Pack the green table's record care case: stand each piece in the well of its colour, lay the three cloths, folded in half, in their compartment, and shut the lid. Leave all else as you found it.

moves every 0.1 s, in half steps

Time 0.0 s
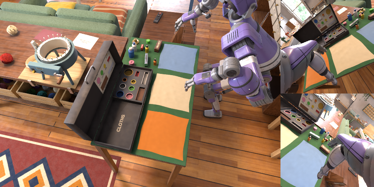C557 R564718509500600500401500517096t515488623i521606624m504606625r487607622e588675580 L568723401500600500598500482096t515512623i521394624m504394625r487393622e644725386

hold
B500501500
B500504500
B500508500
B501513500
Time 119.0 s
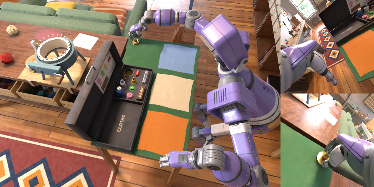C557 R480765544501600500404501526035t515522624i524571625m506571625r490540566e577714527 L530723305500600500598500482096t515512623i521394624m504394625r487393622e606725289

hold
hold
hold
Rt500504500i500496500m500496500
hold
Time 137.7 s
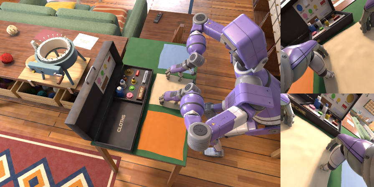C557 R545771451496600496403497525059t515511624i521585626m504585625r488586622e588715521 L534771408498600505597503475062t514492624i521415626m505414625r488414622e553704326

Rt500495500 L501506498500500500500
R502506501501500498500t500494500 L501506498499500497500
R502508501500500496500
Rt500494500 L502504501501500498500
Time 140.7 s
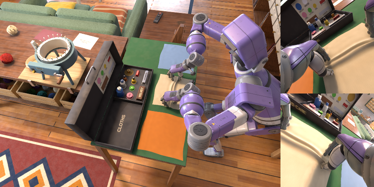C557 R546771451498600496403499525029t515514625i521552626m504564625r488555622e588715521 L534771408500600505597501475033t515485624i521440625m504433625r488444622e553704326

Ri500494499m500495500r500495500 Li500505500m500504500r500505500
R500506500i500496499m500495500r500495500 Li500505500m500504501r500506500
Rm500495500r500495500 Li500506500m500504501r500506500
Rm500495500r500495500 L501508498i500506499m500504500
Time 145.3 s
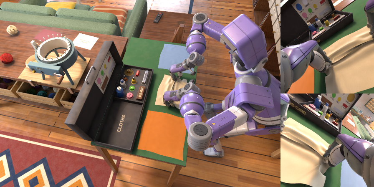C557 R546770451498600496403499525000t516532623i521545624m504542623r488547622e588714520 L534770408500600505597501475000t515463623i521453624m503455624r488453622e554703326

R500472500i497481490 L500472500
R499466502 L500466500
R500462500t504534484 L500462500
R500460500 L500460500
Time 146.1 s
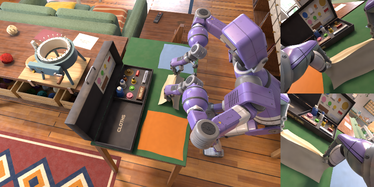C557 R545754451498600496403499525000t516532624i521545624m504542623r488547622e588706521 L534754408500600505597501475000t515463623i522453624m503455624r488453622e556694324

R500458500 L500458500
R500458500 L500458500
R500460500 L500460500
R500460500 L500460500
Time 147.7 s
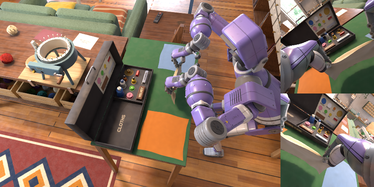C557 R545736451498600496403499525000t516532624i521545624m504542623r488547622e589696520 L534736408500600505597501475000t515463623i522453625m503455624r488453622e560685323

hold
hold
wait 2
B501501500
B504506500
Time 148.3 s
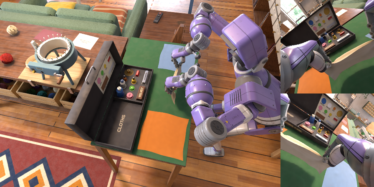C557 R545736451498600496403499525000t516533624i521545624m504542623r488547622e589696520 L534736408500600505597501475000t515463623i522453625m503455624r488453622e560685323

B507513500
B511521500
B514527500
B516532500
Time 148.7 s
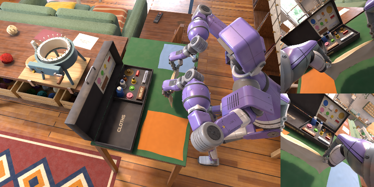C557 R540736445498600496403499525000t516533624i521545624m504542623r488547622e584696513 L529736401500600505597501475000t515463623i522453625m503455624r488453622e554685316

B517534500
B518534500
B518533500
B516531500
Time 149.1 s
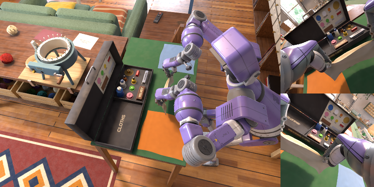C557 R530736432498600496403499525000t516533624i521545624m504542623r488547622e574696500 L519736388500600505597501475000t515463623i522453625m503455624r488453622e544685304

B514526500
B511520500
B507514500
B503507500
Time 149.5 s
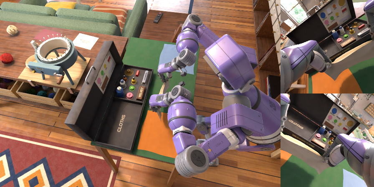C557 R523736423498600496403499525000t516533624i521545624m504542623r488547622e567696492 L512737380501600505597501475000t515463623i522453625m503455624r488453622e538685295

hold
hold
hold
hold
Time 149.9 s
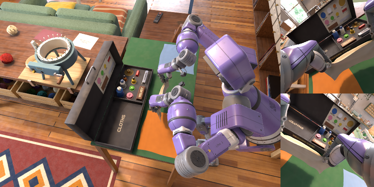C557 R524736423498600496403499525000t516533624i521545624m504542623r488547622e567696492 L512736380500600505597501475000t515463623i522453625m503455624r488453622e538685295

hold
hold
hold
hold
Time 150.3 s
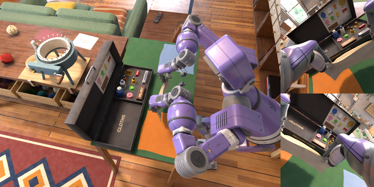C557 R523736423498600496403499525000t516533624i521545624m504542623r488547622e567696492 L512736380500600505597501475000t515463623i522453625m503455624r488453622e538685295

R496500494 L496500494
R491500485 L491500485
R486502477 L484502476
R481502470 L481502470
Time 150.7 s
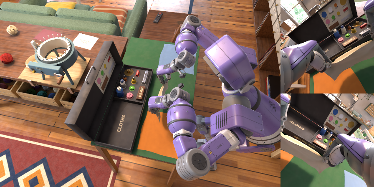C557 R522736420498600496403499525000t516533624i521545624m504542623r488547622e565696490 L511736377500600505597501475000t515463623i522453625m503455624r488453622e539686293

R476502461 L476502461
R472502455 L472502455
R468502449 L468502449
R464502447 L467502446
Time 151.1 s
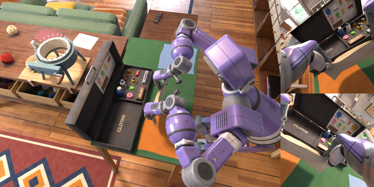C557 R516737411498600496403499525000t516533624i521545624m504542623r488547622e557695481 L505737368501600505597501475000t515463623i522453625m503455624r488453622e544690285

R463502445 L466502444500498500500e530526461
R465502445 L464502443e528526466
R464502443499498502500 L464502443e525526472
R464502443 L465502445e526516474
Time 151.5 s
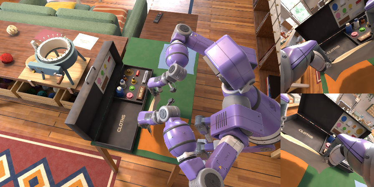C557 R508737400498600496403499525000t516533624i521545624m504542623r488547622e549695469 L498737356501600505597501476000t515463623i522453625m503455624r488453622e551695278

R470502450 L470504450e521516481
R472500455 L472502455e521512481
R475502463 L475502463e514510489
R479502469 L480500467
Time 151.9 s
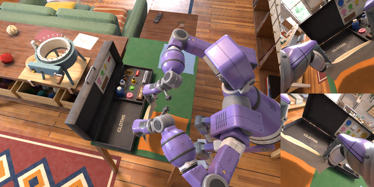C557 R502738390498600496403499525000t516533624i521545624m504542623r488547622e544695460 L492738347501600505597501476000t515463623i522453625m503455624r488453622e555697274

R486500477 L484500476
R490500483 L490500483
hold
hold
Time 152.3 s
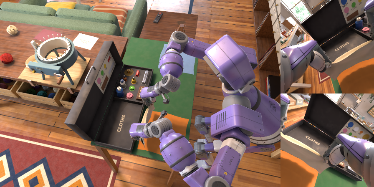C557 R500738386498600496403499525000t516533624i521545624m504542623r488547622e543694456 L489738343501600505597501476000t515463623i522453625m503455624r488453622e556698273

hold
L500500500
hold
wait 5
R496502500 L495502502
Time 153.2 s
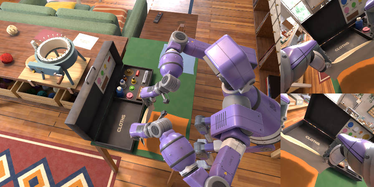C557 R500738386498600496403499525000t516533623i521545624m504542623r488547622e543695456 L489738343501600505597501476000t515463623i522453625m503455624r488453622e556698273

R490506502 L490504502
R483508504 L483508504
R479510504 L481510505
R476510505 L476510505
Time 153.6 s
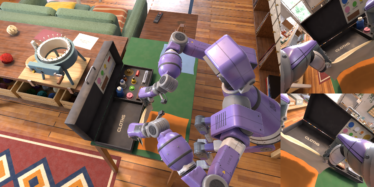C557 R497739387498600496403499524000t516533623i521545624m504542623r488547622e543696456 L486739344501600505597501476000t515463623i522453625m503455624r488453622e554698274

R473512506 L473512506
R473512506 L471512507
R473512508 L473512508
R473512508 L473512506
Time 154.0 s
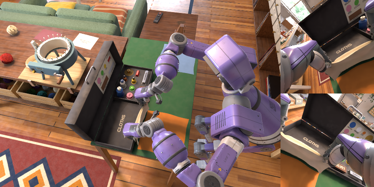C557 R491742388498600496403499524000t516533623i521545624m504542623r488547622e542697456 L481742345501600505597500476000t515463623i522453625m503455624r488453622e551697277

R473514508 L473512506
R473514506 L473512508
R473512506 L473512508
R473512506 L473514506
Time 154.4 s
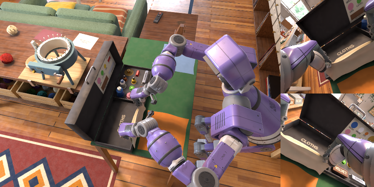C557 R486745390498600496403499524000t516533623i521545624m504542623r488547622e542699455 L475744346501600505597500476000t515463623i522453625m503455624r488453622e547697280

R473516506 L474516504
R476518505 L476518505
R478520506 L478520506
R480522506 L478522506e486510511
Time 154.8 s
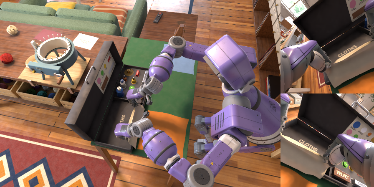C557 R480748391498600496403499524000t516533623i521545624m504542623r488547622e541702454 L470748347501600505597500476000t515463623i522453625m503455624r488453622e544698283

R481524505 L479524504e486512511
R481524505 L481522505e486512511
R481524505 L481522505
R481522505 L481522505
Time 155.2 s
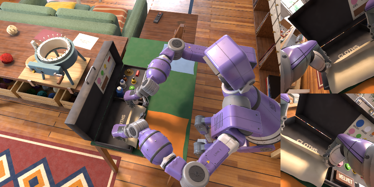C557 R476753392498600496403499525000t516533623i521545624m504542623r488547622e541705453 L465753348501600505597501476000t515463623i522453625m503455624r488453622e541700285

R481522505 L481526505
R481524505 L482524505
R481524505 L481524505
R482524505 L481524505
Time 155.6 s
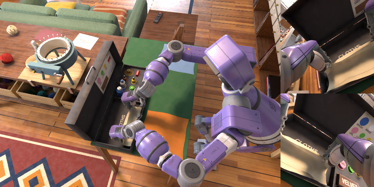C557 R472758393498600496403499525000t516533623i521545624m504542623r488547622e540707452 L461758349501600505597500476000t515463623i522453625m503455624r488453622e538702288

R481522505 L481522505
R481524505 L481522505
R481522505 L481522505
R480520506 L479522504
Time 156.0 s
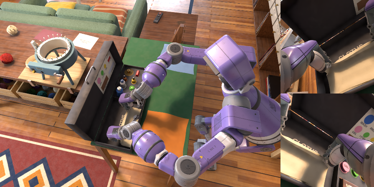C557 R468763394498600496403499525000t516533623i521545624m504542623r488547622e540710450 L457763350501600505597500476000t515463623i522453625m503455624r488453622e536703291

R478520506 L478520506
R475518507 L475518507
R473516506 L473516506
R473512506 L473512508
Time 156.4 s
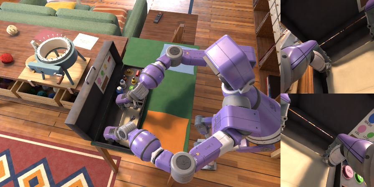C557 R463767395498600496403499525000t516533623i521545624m504542623r488547622e539712447 L452766352501600505597501476000t515463623i522453625m503455624r488453622e533705296

R473510506 L473510508
R475508507 L473506506
R475506507 L476504505
R480504506 L481504505
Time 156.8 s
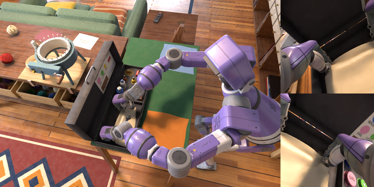C557 R458768396498600496403499525000t516533623i521545624m504542623r488547622e538714444 L447768353501600505597500476000t515463623i522453625m503455624r488453622e530706301

R483502504 L483504504
R488500503 L486502503
R489500504 L490502502
L494500499
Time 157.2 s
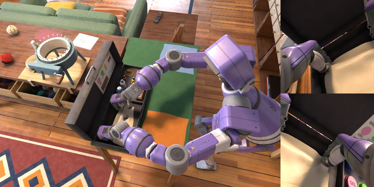C557 R455769397497600496403499525000t516533623i521545624m504542623r488547622e538714442 L444768354501600505597501476000t515463623i522453625m503455624r488453622e528707303

L498500499
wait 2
Rt503533485i497482490 Lt504469485
Rt502525491i498491495m500502499r499506500 Lt503479491i498511494m501499498r499494501
Rt500506499i500510501m499515502r499512501 Lt501498499i499492500m500486501r499487501
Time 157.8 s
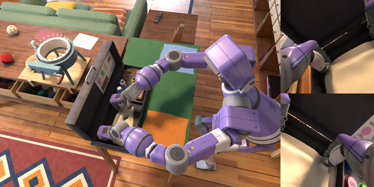C557 R455769397497600496403498525000t516533624i520546624m504543623r488548622e538714442 L444768354501600505597501476000t515463623i522453625m504454624r488452622e528707304

Rt499492501i501520502m499524502r499521500 Lt500512502i499479501m500481502r499476502
Rt501488501i503522501m500521501r500516500 Lt500516502i500480501m500478502r500483499
Rt500486501i502518500m501514500r501508499 Lt500516502i500482500r501490499
Ri500508499m501507500r501506500 Lt500507500i500493500m500493500r501497498
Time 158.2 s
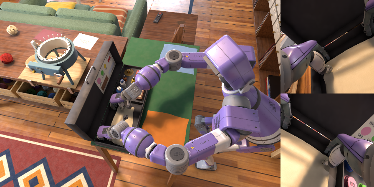C557 R455769397497600496403498525027t515526624i521568626m503567625r487567622e538714442 L444768354500600505597501476028t515475624i521432626m504432625r487432622e528707303

Ri500502500 Lt500502500i500498500
Rt500499500 Li500501500m500499500
Rt500501500 Lr500499500
Rm500502501
hold
R500500500501500498500
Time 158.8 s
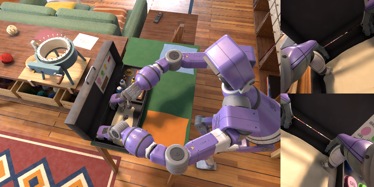C557 R455769397497600496403498525032t515524624i521570625m504570625r488571622e538714442 L444768354500600505597501476032t515477624i521430625m504430625r488430621e528707303

hold
hold
Rm500501500
hold
R500494500 L500494500
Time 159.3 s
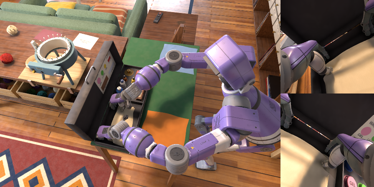C557 R455769397498600496403499525032t515524624i521570625m504570626r488571622e538714441 L444768354500600505597501476032t515477624i521430625m504430625r488430621e528707303

R498488499 L500488500
R500480500m500500499 L500480500
R500476500m500499500 L500476500e501496498
R500468500m500499500 L498466499e501494498
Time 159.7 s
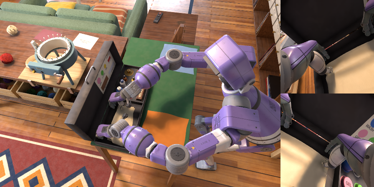C557 R455764397498600496403499525032t515524624i521570625m504570625r488571622e538712441 L444764354500600505597501476032t515477624i521430625m504430625r488430621e529706303

R500462500 L500462500
R503458499 L502458501
R504456500 L504456500
R512458497 L513460495
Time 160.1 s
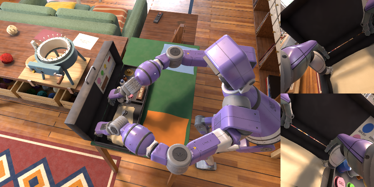C557 R455755397498600496403499525032t515524624i521570625m504570625r488571622e538708442 L444755354500600505597501476032t515477624i521430625m504430625r488430621e529702302

R522464494 L523464493
R532470492 L532472492
R539478491 L539478491
R541482492 L542484490
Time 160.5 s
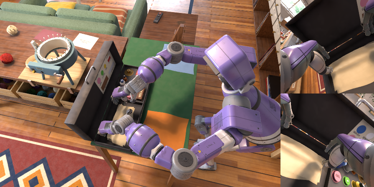C557 R462750395498600496403499525032t515524624i521570625m504570625r488571622e539704446 L451749352500600505597501476032t515477624i521430625m504430625r488430621e533699297

R539484491 L542484490
R537486490 L536486492
R533488490 L532488492
R527490492 L527490492
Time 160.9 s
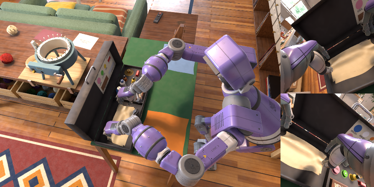C557 R470747393498600496403499525032t515524624i521570625m504570625r488571622e540702450 L459747350500600505597501476032t515477624i521430625m504430625r488430621e537697291

R521492496 L522492494
R517494496 L517494496
R512496497 L510496498
L505500498
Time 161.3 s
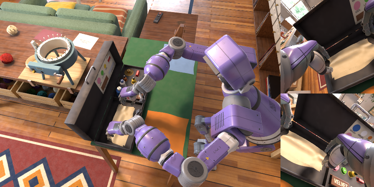C557 R473745393498600496403499525032t515524624i521570625m504570625r488571622e541700451 L462745349500600505597501476032t515477624i521430625m504430625r488430621e540696288

hold
L500500500
hold
B498500500
B488500500
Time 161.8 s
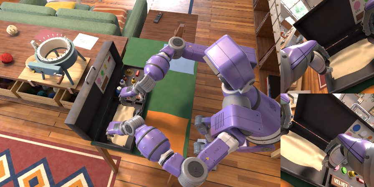C557 R473746393498600496403499525032t515524624i521570625m504570625r488571622e541700451 L462746349501600505597501476032t515477624i521430625m504430625r488430621e540696288

B475500500
B466500500
B469500500
R500500500 B483500500
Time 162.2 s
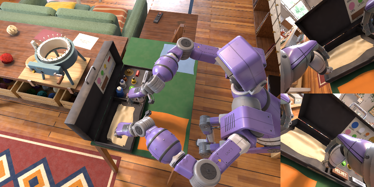C557 R485745390498600496403499525032t515524624i521570625m504570625r488571622e552700449 L474745347500600505597501476032t515477624i521430625m504430625r488430621e551696286

hold
hold
hold
hold
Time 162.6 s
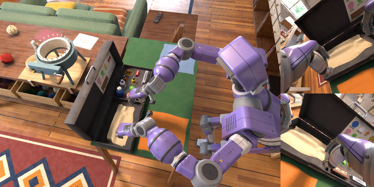C557 R485746391498600496403499525032t515524624i521570625m504570625r488571622e553700449 L474746347501600505597501476032t515477624i521430625m504430625r488430621e552696286

hold
hold
R510502498t500497501i500502500m500503500r500503500 L510502498t500502500i500497500m500498500r500497500
R525502493t500492501i500508500m500508500r500508500 L525500493t500508500i500492500m500492500r500492500
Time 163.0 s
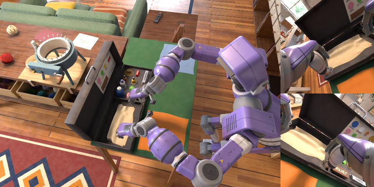C557 R486746390498600496403499525032t515523624i521571626m504570625r488571622e553700449 L475746347501600505597501476033t515477624i521430625m504429625r488429621e552696285

R539500491t500486500i500513500m500513500r500512500 L540502489t500513500i500487500m500487500r500487500
R549502489t500487500i500513500m500513500r500513500 L549504487t500513500i500487500m500487500r500487500
R559504484 L557504486
R566504483 L564502484500502500500
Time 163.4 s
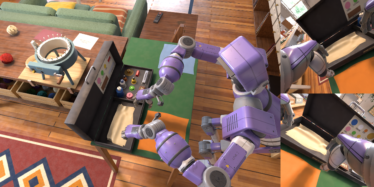C557 R496746388498600496403499525060t515509625i521585626m504585626r488585622e554700452 L485746344500600505597501476060t515490624i521415625m504416625r487415621e558697279

R569502482 L569504482
R567502481500502500500 L569504482
R567504481 L566506483
R566506483 L566506483
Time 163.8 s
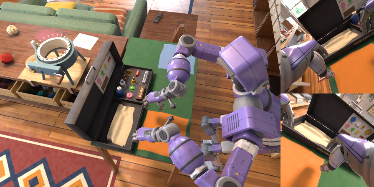C557 R510747384497600496403498525063t515508625i521585626m504586625r488586622e554699453 L499747341500600505597501475062t515492624i521414625m504415625r487414621e568699271

R566512483 L567512481498502499500
R562520483 L562520483
R555536485 L552536486
R542548488 L540548489
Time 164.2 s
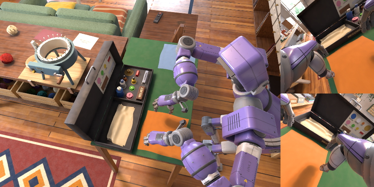C557 R523751381497600496403498525063t515508625i521585626m504586625r488586622e554700452 L512751337500600504597501475062t515492624i521414625m504415625r487414621e577703265

R527556494 L525558493
R514558497 L514556497
R507552499 L507552499
R505546498 L504546500
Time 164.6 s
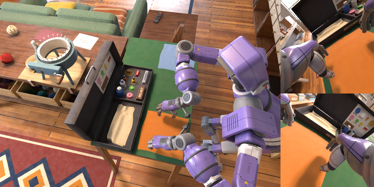C557 R527763380498600496403499525063t515508625i521585626m504586625r488586622e553707450 L516763336500600504597501474062t515492624i521414625m504415625r487414621e579707264

R503538499 L503538499
R503532499e499510502 L503530499e500514500
R502524501e500516500 L501522498
R500516500e500514500 L501518498
